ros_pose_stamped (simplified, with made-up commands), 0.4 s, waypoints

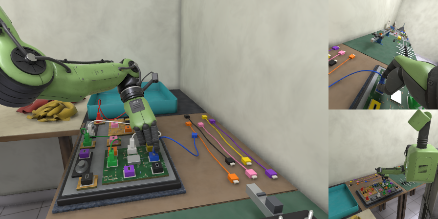R 322 -502 75, 13 -21 -97, -77 -64 3, 6, tips 17 32 124, 16 61 125, 7 45 63, -10 43 56. Base. Camera -140 -763 359, 85 43 -32, 45 -90 -1
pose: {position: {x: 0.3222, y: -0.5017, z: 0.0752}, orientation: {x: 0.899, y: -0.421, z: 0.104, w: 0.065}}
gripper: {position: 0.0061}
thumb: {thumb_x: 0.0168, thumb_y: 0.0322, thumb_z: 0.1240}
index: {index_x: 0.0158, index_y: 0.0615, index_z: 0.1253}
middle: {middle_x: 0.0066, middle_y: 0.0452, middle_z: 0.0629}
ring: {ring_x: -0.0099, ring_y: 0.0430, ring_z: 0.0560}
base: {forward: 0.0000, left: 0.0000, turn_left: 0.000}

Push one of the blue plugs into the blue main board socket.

pose: {position: {x: 0.3157, y: -0.4956, z: 0.0732}, orientation: {x: 0.899, y: -0.421, z: 0.100, w: 0.063}}
gripper: {position: 0.0000}
thumb: {thumb_x: 0.0181, thumb_y: 0.0503, thumb_z: 0.1179}
index: {index_x: 0.0177, index_y: 0.0444, index_z: 0.1188}
middle: {middle_x: 0.0066, middle_y: 0.0453, middle_z: 0.0630}
ring: {ring_x: -0.0099, ring_y: 0.0431, ring_z: 0.0560}
